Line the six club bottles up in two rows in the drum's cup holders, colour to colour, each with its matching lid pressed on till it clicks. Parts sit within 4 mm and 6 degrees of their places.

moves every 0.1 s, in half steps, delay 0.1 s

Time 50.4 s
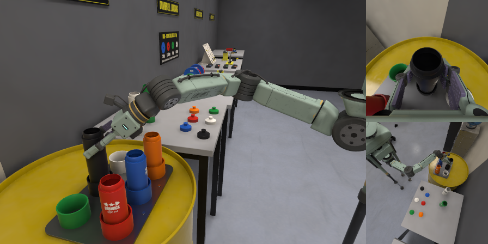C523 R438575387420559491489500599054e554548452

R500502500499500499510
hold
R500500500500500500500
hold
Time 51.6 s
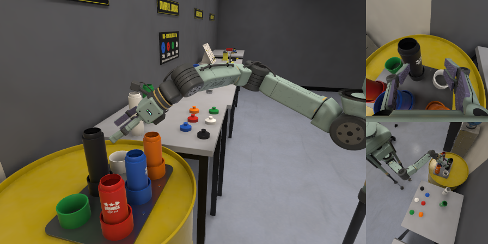C523 R454568401419559499499500600078e566542466

R512476607500518500500e544488535
R505478609500516500500
R502478612499516499500
R501478613500518497500
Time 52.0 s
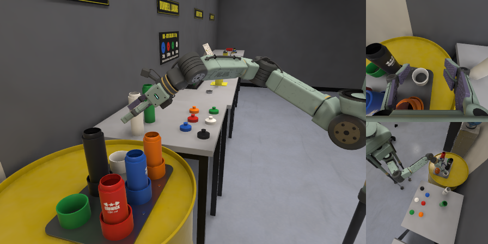C523 R457563424420560509511500599078e576540474

R500480612501518499500e530494518
R500482612500518500500e528494517
R501484610500516500500e524498515
R500484612500518500500e518500513
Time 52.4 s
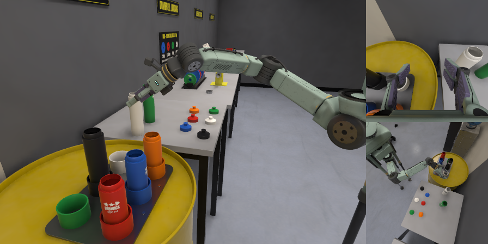C523 R457559448422560518523500597078e583539479

R497484609500518500500e514498508
R495486608501516499500
R497490592501512499500
R498494571500510500500
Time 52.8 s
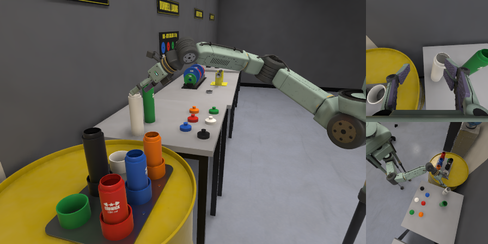C523 R457556468425561526533500594078e586539481

R498496542
R499496516
R500498503
hold
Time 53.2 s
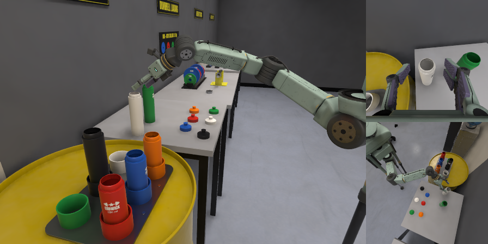C523 R456554481427561530538500592078e586541481

hold
R489514503
R477532509
R466554514
